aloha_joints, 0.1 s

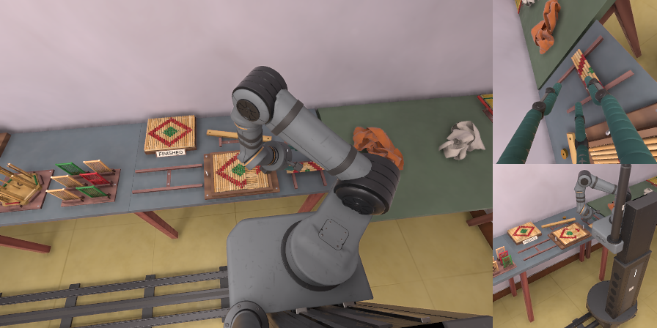R joints 45 -96 61 125 -83 52 17, 437 -88 94, 31 -66 -68, -95 -14 -29, 58. Torso joints 780. Base. Head -6 61. Camera 5 161 861, 48 -5 -87, -11 -99 0
[0.785, -1.679, 1.064, 2.178, -1.442, 0.906, 0.299, 0.45, 0.780, 0.000, 0.000, 0.000, -0.108, 1.064]

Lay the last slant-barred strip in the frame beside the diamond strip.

[0.768, -1.584, 1.069, 2.134, -1.348, 0.922, 0.279, 0.45, 0.780, 0.000, 0.000, 0.000, -0.109, 1.063]
